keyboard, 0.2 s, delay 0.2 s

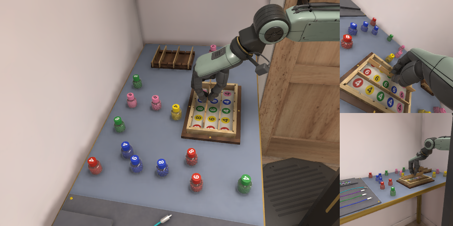R 73 513 574, -6 100 5, -98 -7 18, 0, tips 19 48 148, 30 65 150, 9 64 150, -14 52 68. Base. Camera 574, -6 71 70, 100 8 0

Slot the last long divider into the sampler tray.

> f2 s1
